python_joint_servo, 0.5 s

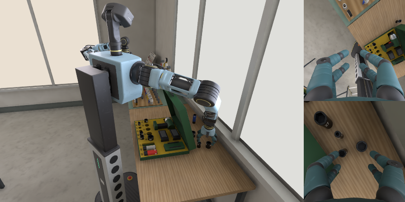R joints 75 74 -123 91 -95 29 -95, 407 -422 83, 21 11 -97, 41 -91 -1, 70, tips 19 -43 131, 19 43 131, -19 43 131, -19 -43 131. L joints 86 85 -66 133 104 -105 160, 331 300 437, 0 0 -100, 34 -94 0, 24, tips 19 20 131, 19 -20 131, -19 -20 131, -19 20 131. Torso joints 856. Base. Camera -451 -783 812, 63 64 -45, 71 -70 -1
right.servo_j([1.300, 1.300, -2.139, 1.593, -1.651, 0.511, -1.658])
right.gripper.move(0.070)
right.move_thumb(0.019, -0.043, 0.131)
right.move_index(0.019, 0.043, 0.131)
right.move_middle(-0.019, 0.043, 0.131)
right.move_ring(-0.019, -0.043, 0.131)
left.servo_j([1.504, 1.483, -1.144, 2.328, 1.818, -1.833, 2.795])
left.gripper.move(0.024)
left.move_thumb(0.019, 0.020, 0.131)
left.move_index(0.019, -0.020, 0.131)
left.move_middle(-0.019, -0.020, 0.131)
left.move_ring(-0.019, 0.020, 0.131)
torso.move(0.856)
base.move(0.000, 0.000, 0.000)

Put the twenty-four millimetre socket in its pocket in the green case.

right.servo_j([1.270, 1.264, -2.138, 1.543, -1.624, 0.472, -1.712])
right.move_thumb(0.019, -0.044, 0.131)
left.move_index(0.019, -0.021, 0.131)
left.move_middle(-0.019, -0.021, 0.131)
left.move_ring(-0.019, 0.021, 0.130)
